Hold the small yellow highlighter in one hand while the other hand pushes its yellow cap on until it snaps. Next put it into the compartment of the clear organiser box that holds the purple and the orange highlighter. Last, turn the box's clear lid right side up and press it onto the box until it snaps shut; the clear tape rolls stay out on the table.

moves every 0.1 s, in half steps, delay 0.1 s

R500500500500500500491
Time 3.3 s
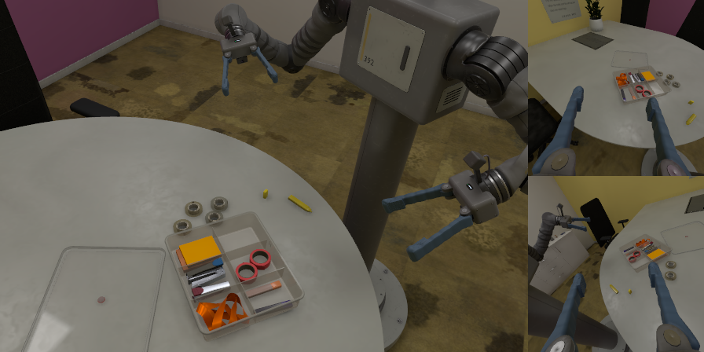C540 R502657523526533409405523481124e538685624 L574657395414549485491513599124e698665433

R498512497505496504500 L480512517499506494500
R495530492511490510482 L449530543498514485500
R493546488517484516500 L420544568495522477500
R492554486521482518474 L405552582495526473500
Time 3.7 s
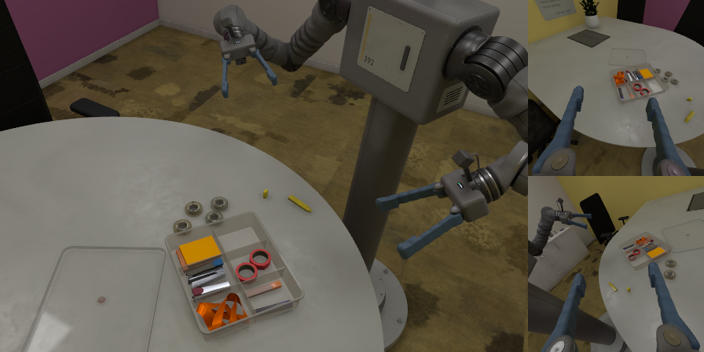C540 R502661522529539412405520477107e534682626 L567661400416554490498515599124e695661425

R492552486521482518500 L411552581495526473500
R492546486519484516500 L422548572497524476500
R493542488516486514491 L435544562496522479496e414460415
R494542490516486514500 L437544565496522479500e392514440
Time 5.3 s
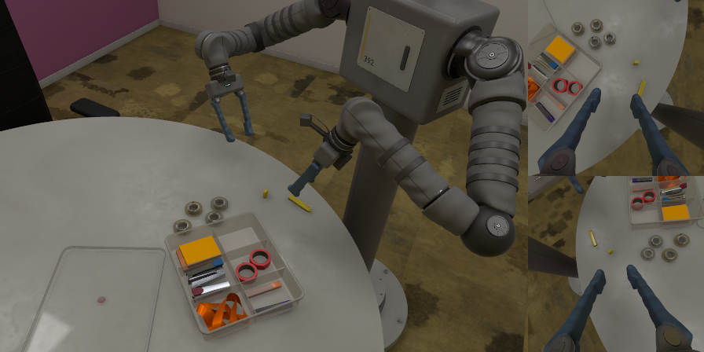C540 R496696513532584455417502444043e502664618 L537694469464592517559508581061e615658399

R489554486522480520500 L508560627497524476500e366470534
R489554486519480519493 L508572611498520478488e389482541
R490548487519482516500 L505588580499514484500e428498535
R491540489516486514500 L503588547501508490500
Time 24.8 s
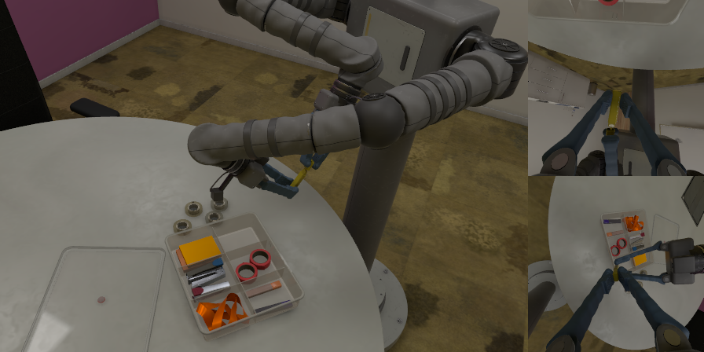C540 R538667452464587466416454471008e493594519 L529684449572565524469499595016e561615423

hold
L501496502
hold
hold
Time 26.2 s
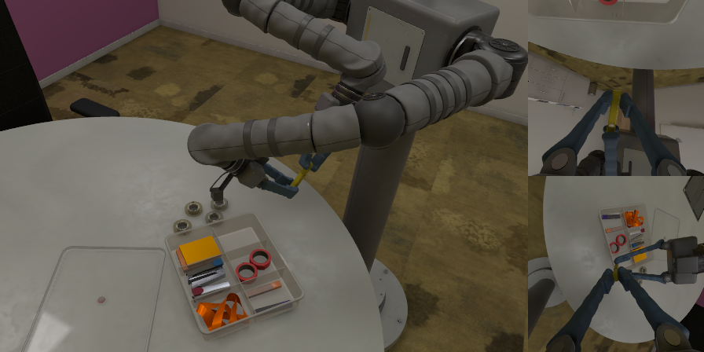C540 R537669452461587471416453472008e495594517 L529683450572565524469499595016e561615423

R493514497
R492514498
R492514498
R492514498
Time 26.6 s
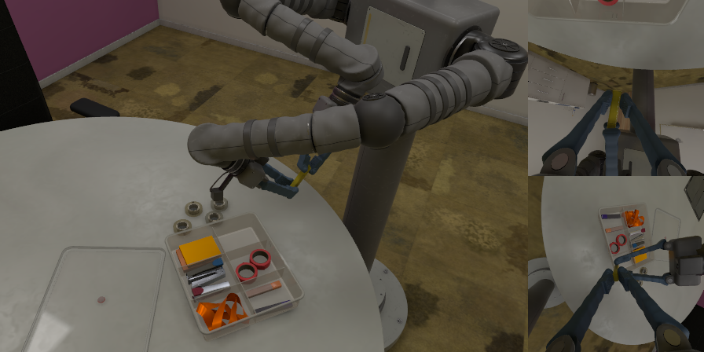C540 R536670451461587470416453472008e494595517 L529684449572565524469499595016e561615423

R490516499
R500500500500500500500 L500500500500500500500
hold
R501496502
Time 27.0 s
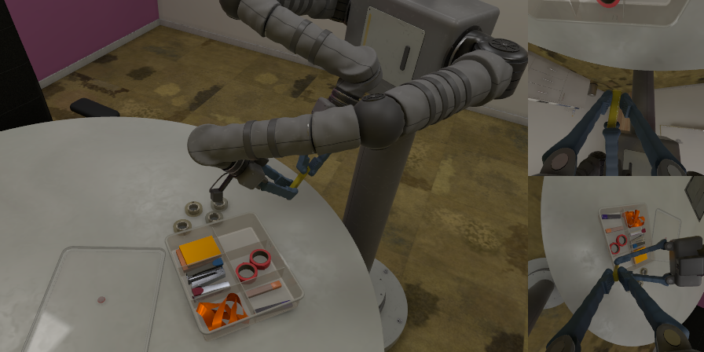C540 R536671451461587470416453472008e494595517 L529684449572565524469499595016e561616423

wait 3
R500498500500502500500
R501496502
hold
hold
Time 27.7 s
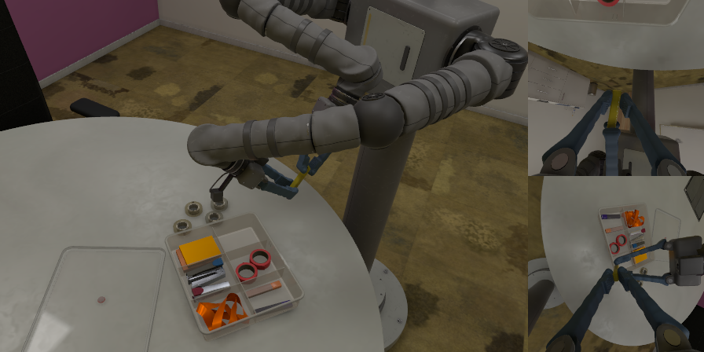C540 R536671451461587470416453472008e494595517 L529684450572565524469499595016e561615423

hold
R500500500
hold
hold
hold
R500500500
hold
hold
L500500500
R500500500500500500518
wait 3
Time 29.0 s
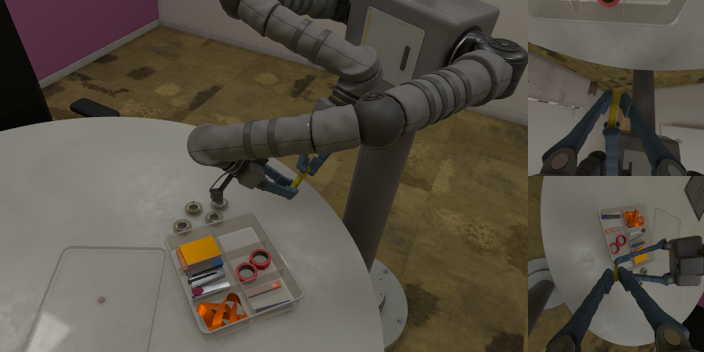C540 R536671451461587470416453472010e494595517 L529684449572565524469499595016e561615423

hold
hold
R499492503
R498468513499504498500
R487450525496510498500 L500502496499500503500
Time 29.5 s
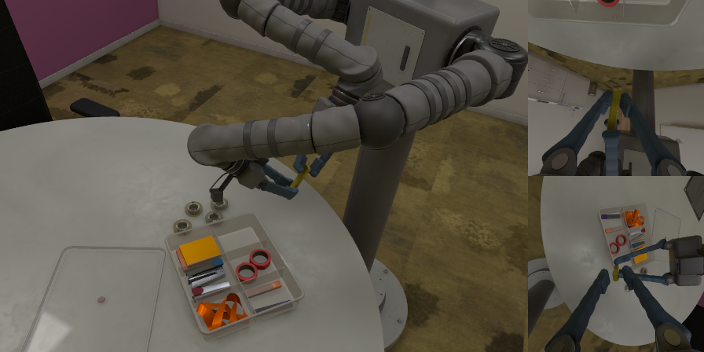C540 R536670452461587470416453472026e494594517 L529684449572565524469499595016e561616423

R451470528491518496500 L493510478494498513500
R413504523488524496500 L487520456490498525500
R384536518485528495500 L480526442488496533500
R374548517484530493500 L477528437485494537500
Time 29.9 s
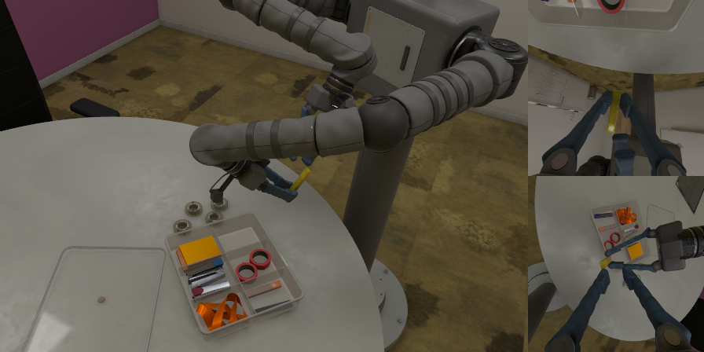C540 R525668456460586470412454486026e487594527 L528687444564574522469500595016e565616417

R371550519484530493500 L477526437484494538500
R370550517484530493500e452544589 L477526437484494538500
R370550517485530495500e461536585 L478526434484496538500
R370552515485530495503e467538579 L478528434484496538500
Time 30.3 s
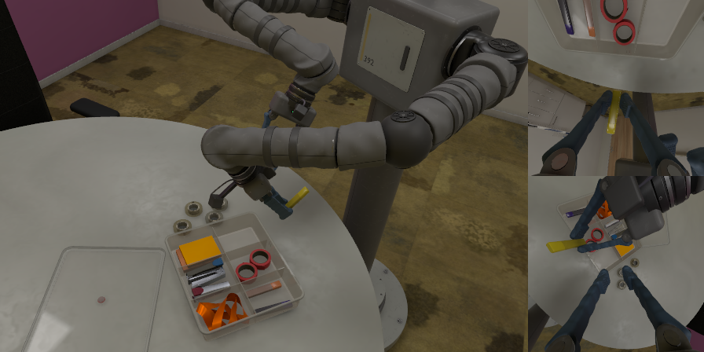C540 R503676459458585469410458505026e479602542 L524691433546587516465501594016e574618408

R372554509484530493500 L478526434485496540500
R372556502482532494508 L477526437485496540500
R373558492482532494500 L476526435485496540500
R375558484481534493508 L476526435484494538500
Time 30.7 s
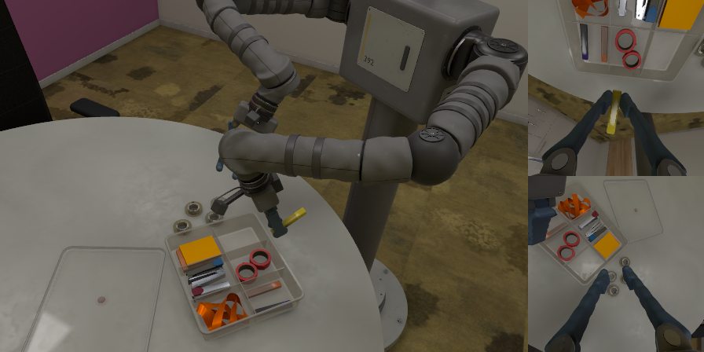C540 R485684459456584469410462522034e475611552 L521695424528596510463501593016e585621400

R378560474480536494500 L478526434484494538500
R381562463480536494510 L478526434484494538500
R387564455480538494500e510554478 L478524434484496538500
R389564447479538492509e513546461 L476526435484496538500
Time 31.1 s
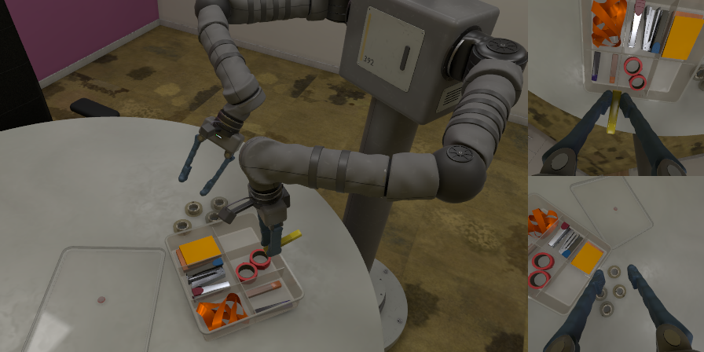C540 R465694455454583470416469544051e475621553 L517699413506600501460501592016e595625395

R392564440477538493500e520548450 L477528437485496537500
R394564439477538493508e525554442 L479536440487496536500
R399562440480536494500e530546432 L485544457491498527500
R410556445482532494500e533540432 L492548476493498516500
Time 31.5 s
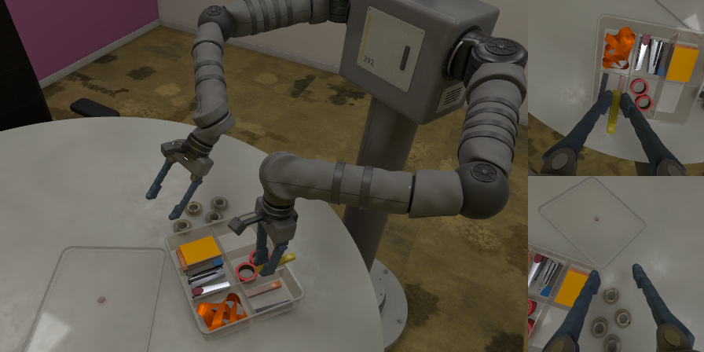C540 R446705446451582470426479564068e479629544 L513704403486599493458500591016e605631392

R437538459486524497500 L496540490
R463522474490514499500 L500528496
R486508485 L499516498
R495502492 L500508500
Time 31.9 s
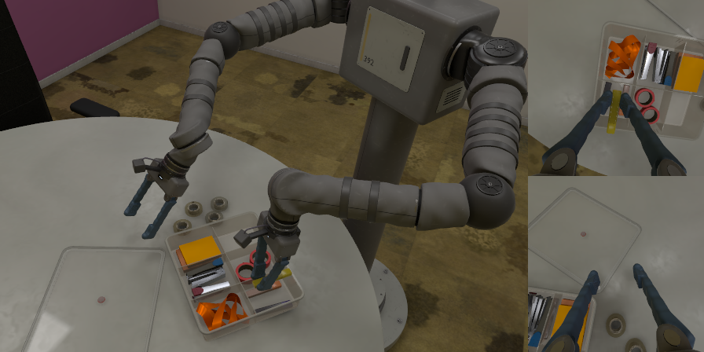C540 R436711440449581471435486575068e482633537 L513711401481598491457500590016e606634392

hold
hold
hold
L498518504
L497536507
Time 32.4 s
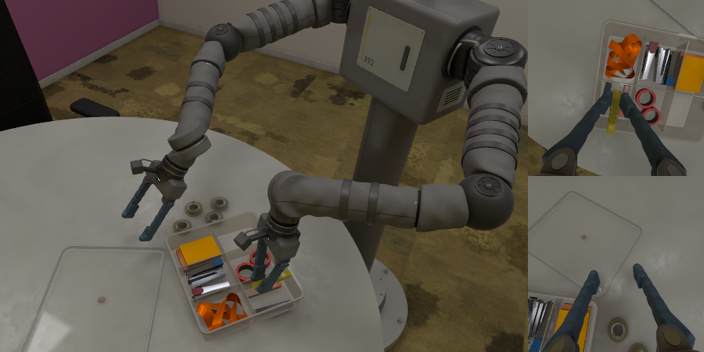C540 R435711439449581471435486575068e483633537 L512711401481598491457500590016e606635392

L497554507
L498562504
L500566500
L500564500
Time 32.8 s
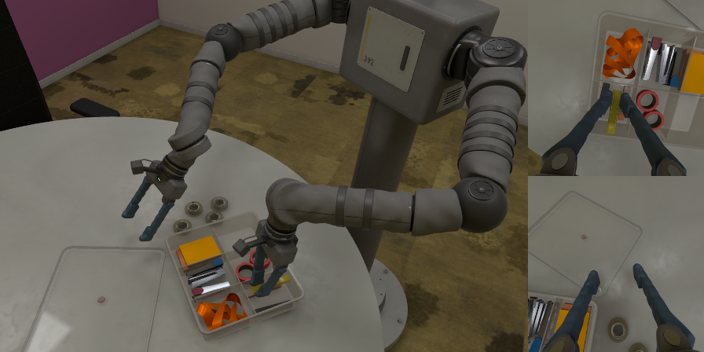C540 R436711439449581471435486575068e483633537 L512720402482598491457500590016e605640394

L500546500
hold
L500508500
hold
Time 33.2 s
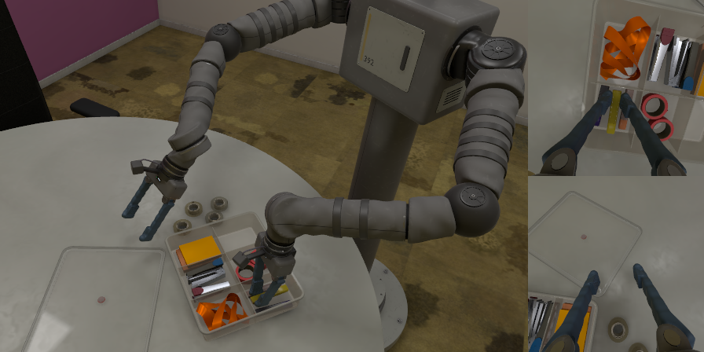C540 R436711439449581471435486575068e483633537 L512727402481598491457500590016e604643395

hold
hold
L500502500500498500500
L500504500
L500508500
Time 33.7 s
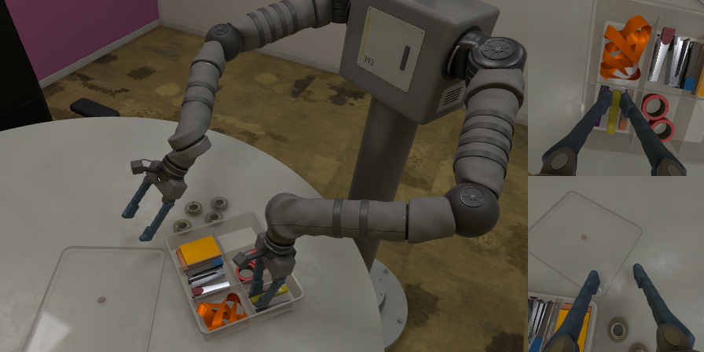C540 R436711439449581471435486575068e483633537 L512727402481598491456500590016e604643396

L500510500
L500510500
L500510500
L500510500
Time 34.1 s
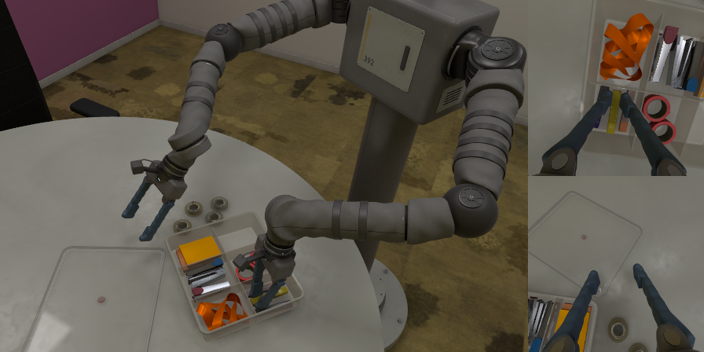C540 R436711439449581471435486575068e483633537 L512729402481598491456500590016e604644396

L500512500
L500500500
hold
hold
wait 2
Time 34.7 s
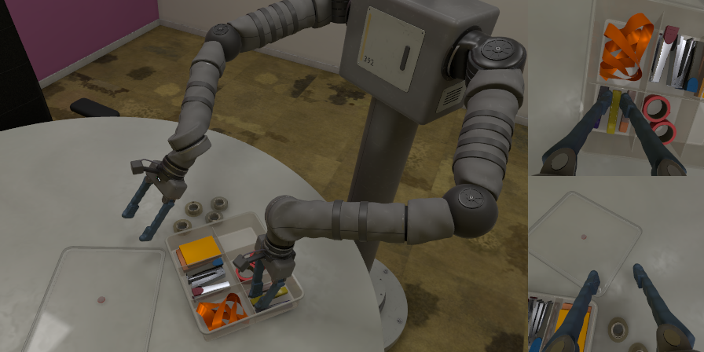C540 R436711439449581471435486575068e483633537 L512729402481598491456500590016e604644396

hold
L500500500500500500510
L500500500500500500507
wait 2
L500498500
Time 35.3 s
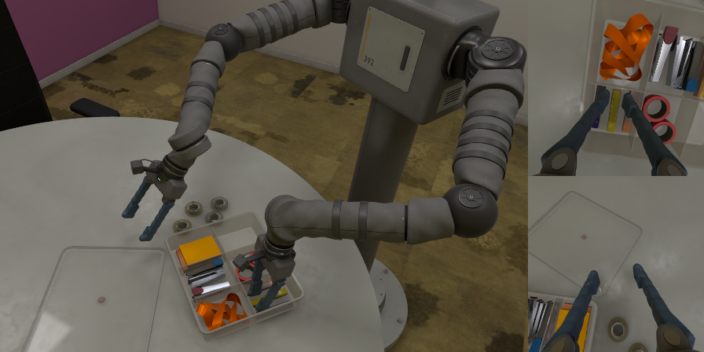C540 R436711439449581471435486575068e483633537 L512728402481598491456500590025e604644396

R504498495500502500500 L500472500
R506496491497504499500 L500442500
R509492488 L500418500
R510492486497506499500 L499404498500502500500
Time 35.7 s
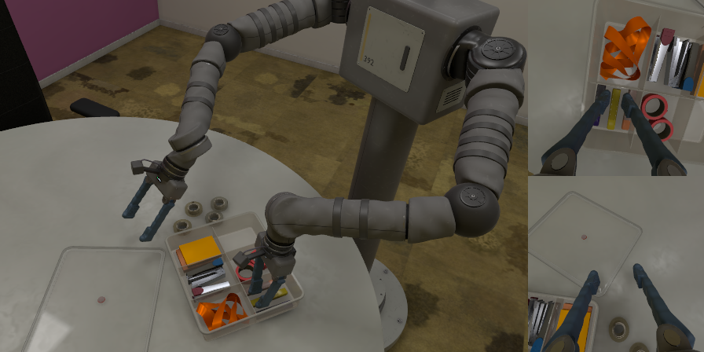C540 R436711439448581471436487576068e483633536 L512723402481598491456500590023e605640394

R510492486497506499500 L497390499498506501500
R510492486497506499500e505490485 L494382499495510503500
R509492488497506499500e505488485 L490396499490520506500
R510492486497504499500 L486424500485532510503
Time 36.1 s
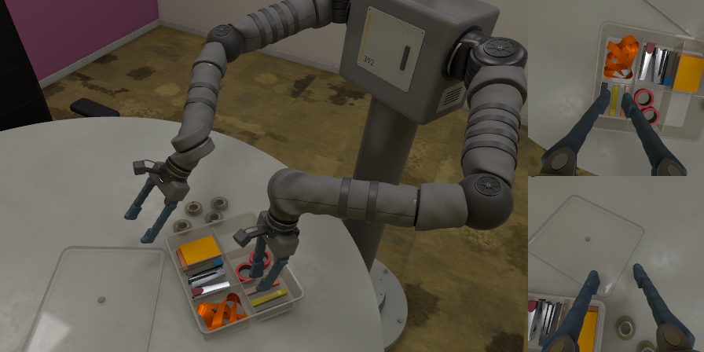C540 R438710436448580471439488578068e484632534 L511705401479597490459501591023e606631391

R511492484496504498500 L482450497481538512500
R511494484496506498500 L479462497480542513500
R510494486 L477468498478542514500
R510494486497506499500e507490484 L477470498478544514504
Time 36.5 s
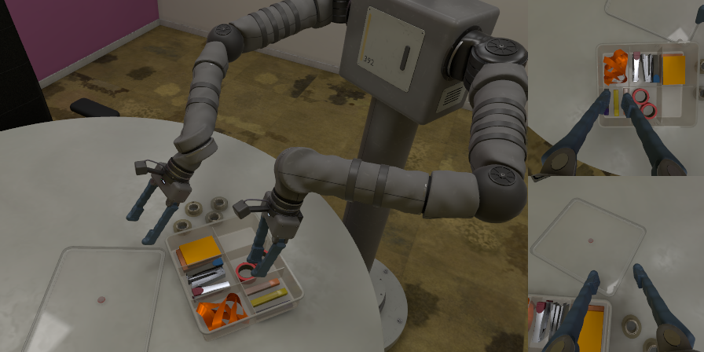C540 R439708434448580471441490580068e485632532 L508696401470594485479509597026e608627390

R509492488497506499500 L479472497478544514500
R509492485497506499500 L480472498478544514500
R510492486497506499500 L478470499478542514500
R510492486497504499500 L478470499478542514500
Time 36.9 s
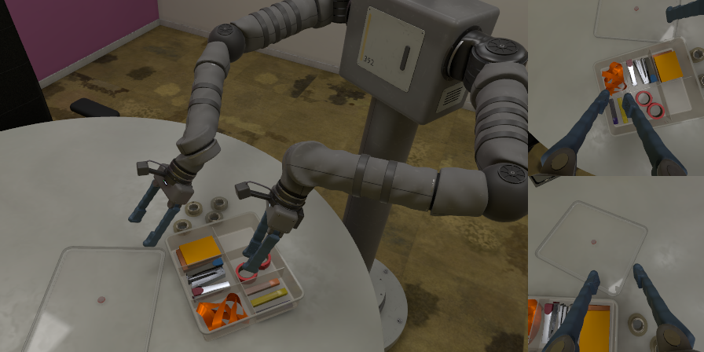C540 R441707432447580472443492582068e486630529 L505692401459589482503521598027e612625389

R510492486497504499500 L478470499478542514500
R509492485496506498500e507488484 L478470499478544514503
R509492485 L478470499478544514500
R510492486497506499500 L478470499478544514504
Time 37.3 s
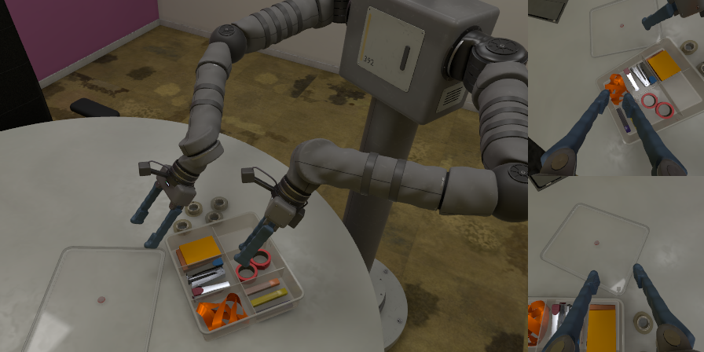C540 R443706429447580472446494584068e487629527 L501686401447583483527536589030e615624387

R510494486497506499500 L479470501478542514500
R510494486497506499500 L479470501478542514500
R510492486496506498500 L481470500478542514500
R510492486 L479472501480544513500
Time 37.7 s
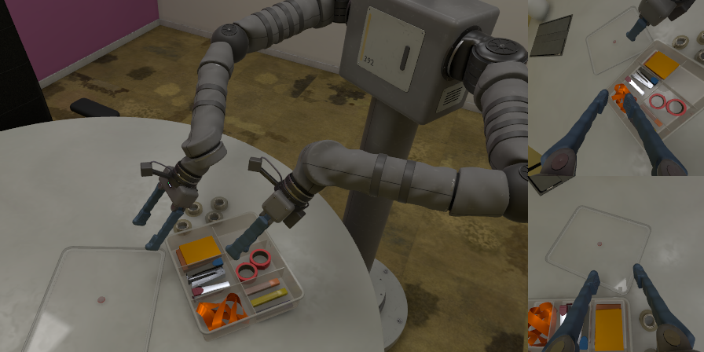C540 R445705427447580472449496586068e488628524 L497681401437576487543549575031e619623387

R509492488497506499500 L479472501478544514500
R510494486497506499500e508490483 L478470499479544515503
R510494486 L481470500479544515500
R510492486497504499500 L479470501479544515504
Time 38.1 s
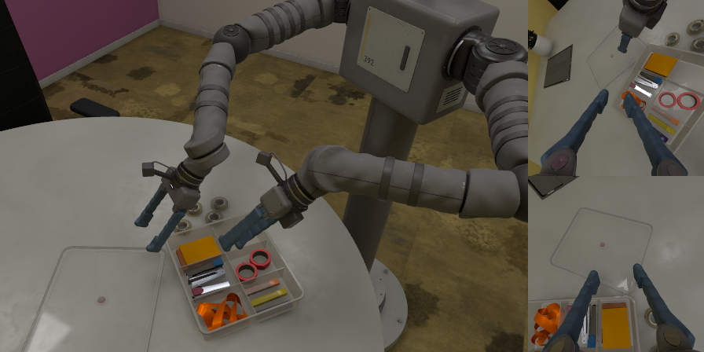C540 R446704425446580473451497587068e490627522 L494677401429571493555560558031e622622386

R509492485497506499500 L481472500478542514500
R509492488496506498500 L479472501480542513500
R509492488 L481472500480540513500
R508494490499504498500 L482472502481538512500
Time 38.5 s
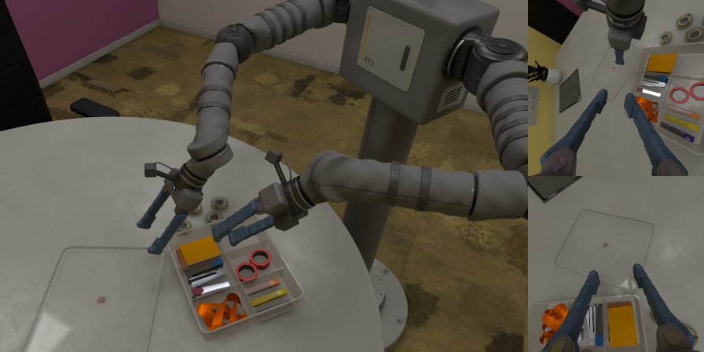C540 R448702423446580473454499589068e491627520 L491672401424565503561570536035e623621386

R506496491 L487480501486528508500
R505498492 L494488501492518505500
R502498496498502501500 L496494500
hold
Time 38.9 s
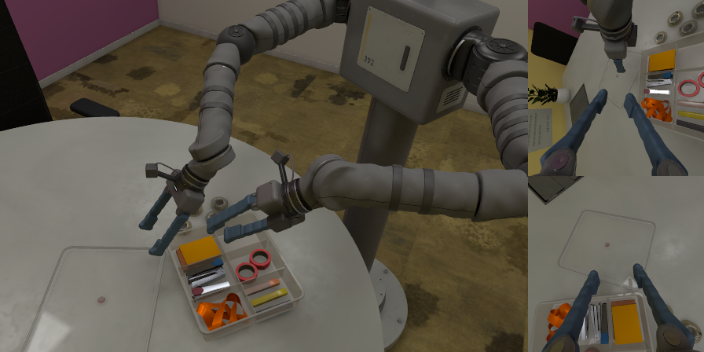C540 R449702421446580474455499589068e492627518 L489669401422562510562575521035e623620386

hold
hold
hold
R496530498
R492562495e520534483
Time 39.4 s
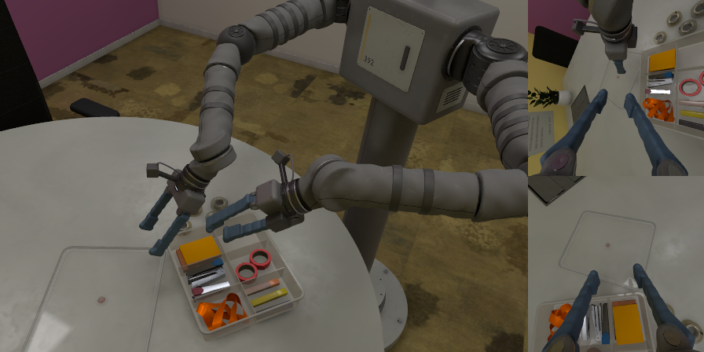C540 R449702421446579473456500590068e492627518 L489669401422561511562576521035e623620386

R490588495e533546473
R489592493500500500500
R487586494
R486578492
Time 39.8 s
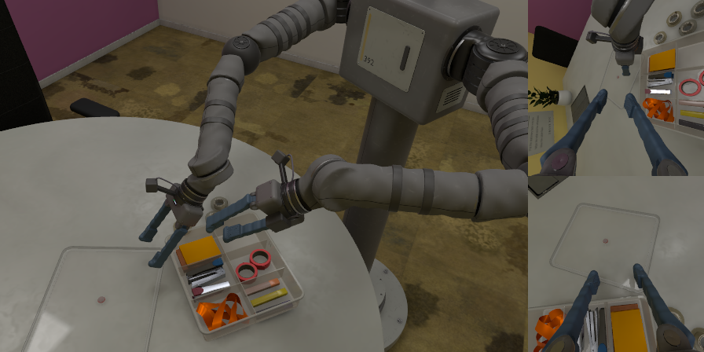C540 R447715420446580474456500590068e498635514 L489669401422561511562576521035e623620386

R486566492
R486552492
R488534496
R493516497
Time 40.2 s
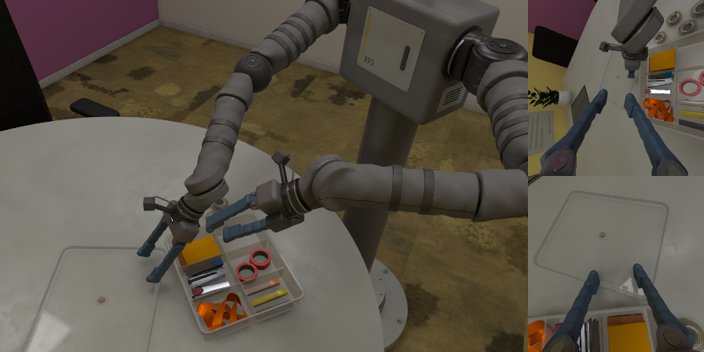C540 R445725419446580474456500590068e506643509 L489669401422561510562576521035e623620386

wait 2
R500500500
hold
R500502500
R500504500
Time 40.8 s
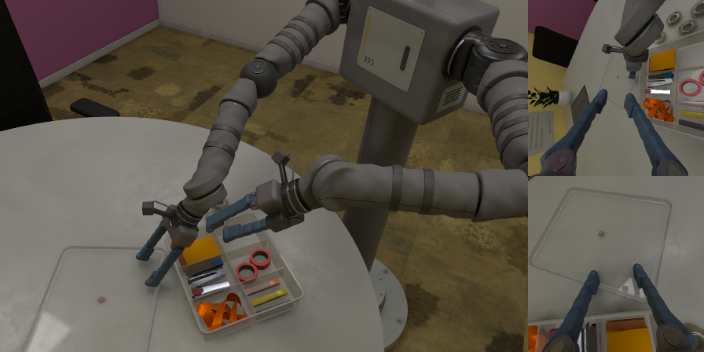C540 R444727419446580473456500590068e507644509 L489669401422561511562576521035e623620386

R500506500
R500508500
R500510500
R500510500
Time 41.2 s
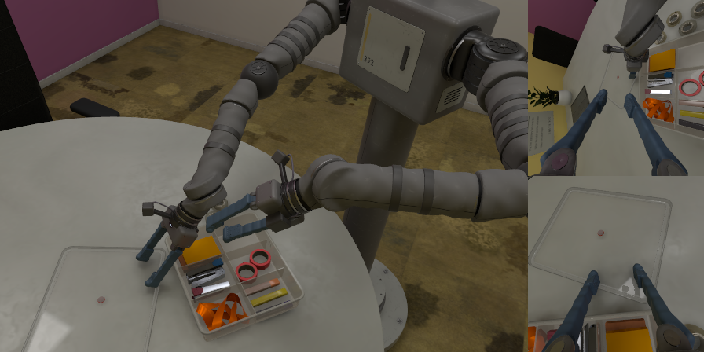C540 R444728419446580473456500590068e508644508 L489669401422561511562576521035e623620386

R500510500
R500500500
hold
hold
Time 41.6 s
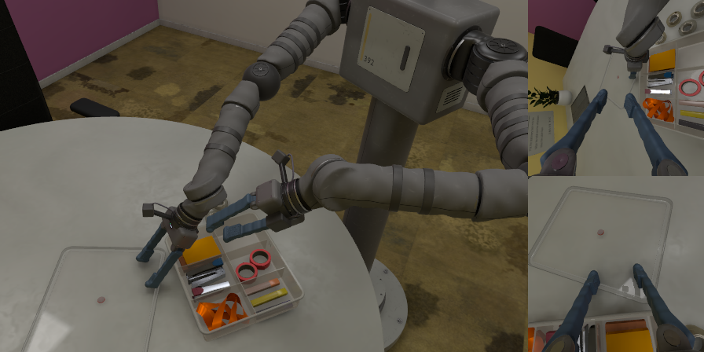C540 R444728419446580473456500590068e509645508 L489669401422561511562576521035e623620386

hold
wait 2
R501504502
R500506504
R495506522500496500500
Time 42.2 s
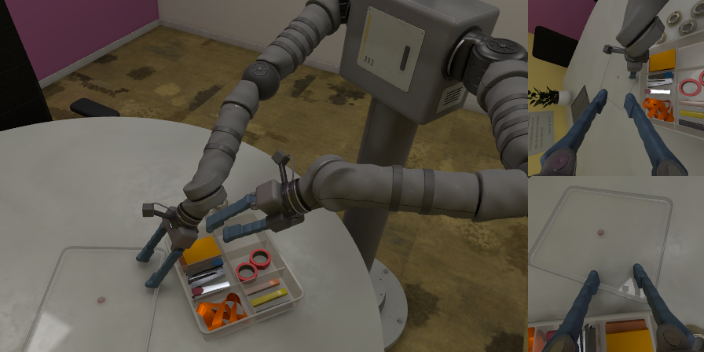C540 R444728419446579473456500590068e508644508 L489669401422561511562576521035e623620386

R489508540502492499500
R484506557502488499500
R482506565501486497500
R483506567501486497500
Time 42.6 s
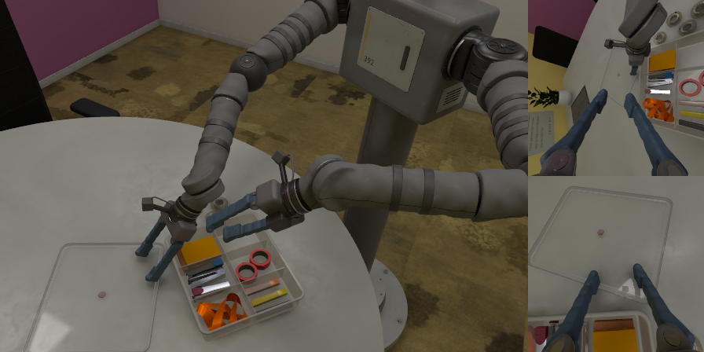C540 R442728426447579470451500587068e497642519 L489669401422561511562576521035e623620386

R483506567502486499500
R483506567502486499500
R482506565502486499500
R482506565502486499500
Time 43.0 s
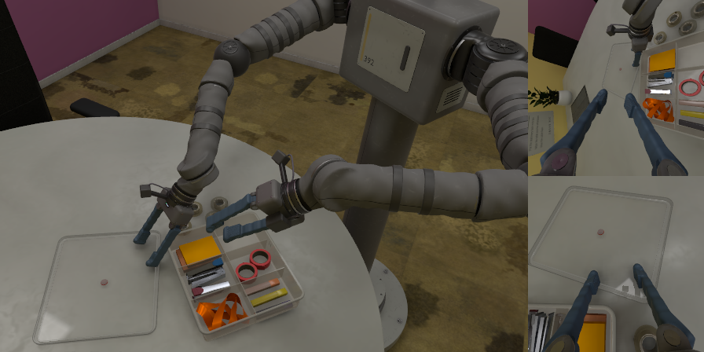C540 R439728437450580465443500582068e487640532 L489669401422561511562576521035e623620386

R482506565502486499500
R483506567500486500500
R483506567500486500500
R482506565502486499500
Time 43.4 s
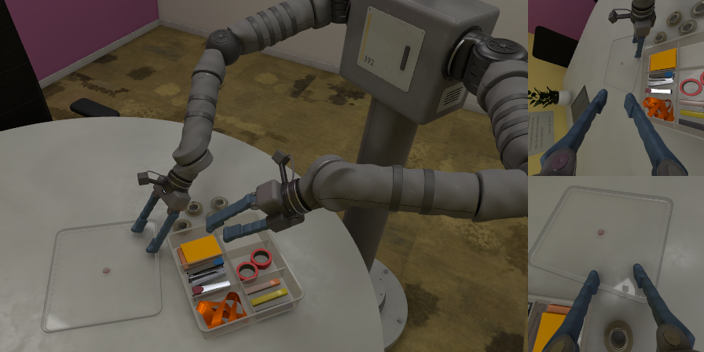C540 R437728446453579462437500578068e481638544 L489669401422561511562576521035e623620386

R482506565502486499500
R482506565502486499500
R482506563502486499500
R488502545e488486545
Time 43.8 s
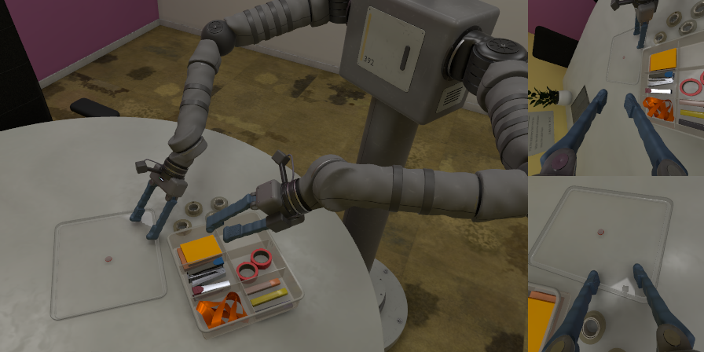C540 R434728456456580458431500572068e477637556 L489669401422561511562576521035e623620386

R493492526502494499490e490484525
R497468511e491472515
R499442503502498499490e488458515
R505428497507490500500e488444507
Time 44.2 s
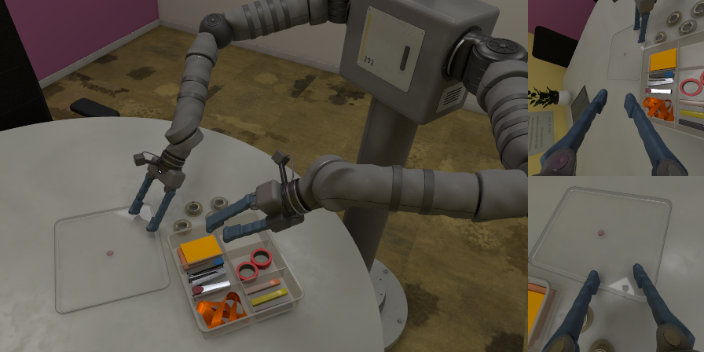C540 R433724460458580458429500571068e476633560 L489669401422561511562576521035e623620386

R510432494514480500500e489438497
R516452488520470502486e494444483
R520472487524464501483
R521486485526460500500
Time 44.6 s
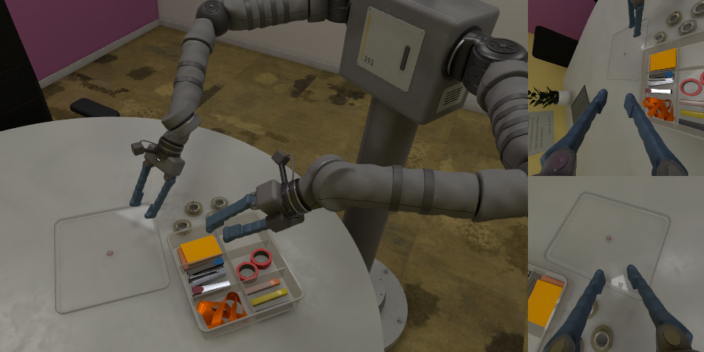C540 R435715458463584460420493560041e474624558 L489669401422561511562576521035e623620386

R520492487529458501500
R522494486529458501500
R522492486529458501494
R522494486529460501500
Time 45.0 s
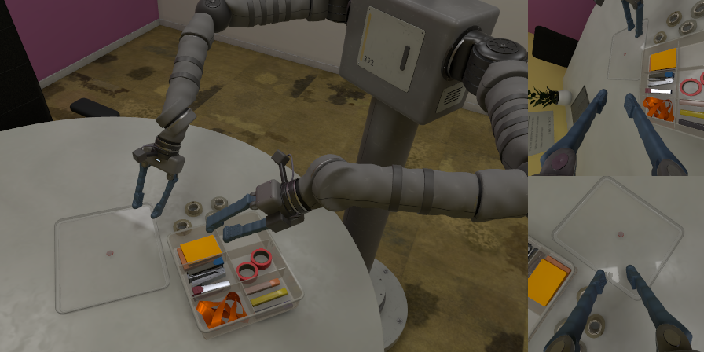C540 R439714456471589466409485537035e475620552 L489669401422561511562576521035e623620386

R522492486529460501500
R520492487529460501500
R520492487529458501494
R520492487527458502500
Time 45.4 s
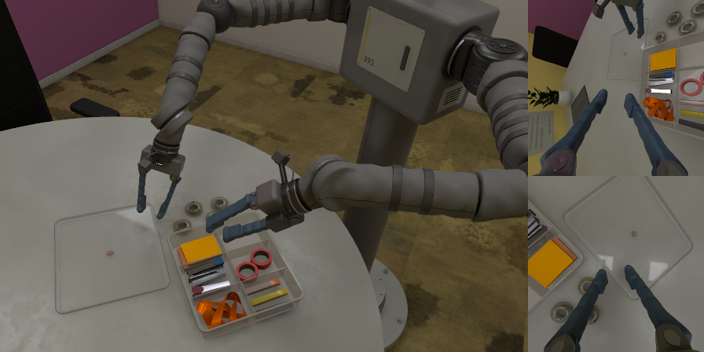C540 R442713454477594475403480513029e478617543 L489669401422561511562576521035e623620386

R520494487527458502500
R522494486527460502500
R522494486529460501495
R520492487526462500500
